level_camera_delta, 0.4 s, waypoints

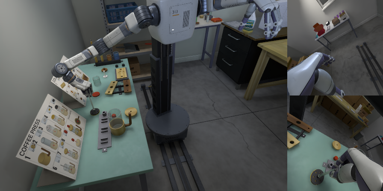R -394 622 811, 0 100 0, 100 0 -3, 0, tips 15 37 126, 16 57 126, 7 43 74, -10 40 66, -21 39 59. L 400 232 638, 0 100 0, -43 0 90, 96, tips 15 12 123, 21 -106 124, 4 -106 125, -13 -107 122, -28 -104 102. Base. Camera 776, -5 63 78, 100 8 0

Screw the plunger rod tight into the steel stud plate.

R500503500500550500500t502516492i503484492m500500495r500500495l501500497 L500500500 B500500500
